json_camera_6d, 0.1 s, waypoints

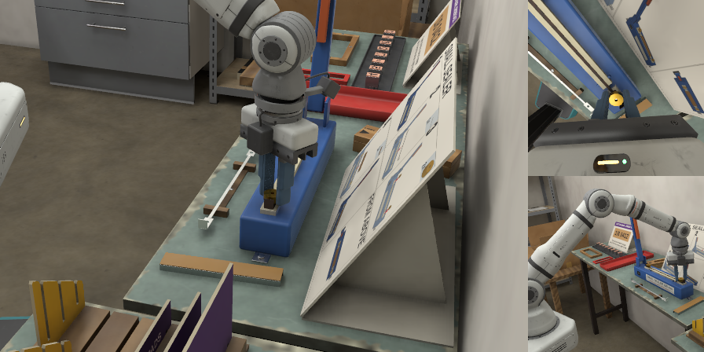R 16 22 1033, -4 88 48, 66 39 -64, 25. Base. Camera 592, 4 -88 -47
{"arm": {"position": [0.016, 0.022, 1.033], "rotation": [0.748, -0.291, 0.596, 0.662, 0.386, -0.643], "gripper": 0.025}, "base": [0.000, 0.000, 0.000]}

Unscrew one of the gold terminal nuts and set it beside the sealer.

{"arm": {"position": [0.011, 0.020, 1.034], "rotation": [-0.166, -0.475, 0.864, 0.985, -0.047, 0.164], "gripper": 0.020}, "base": [0.000, 0.000, 0.000]}
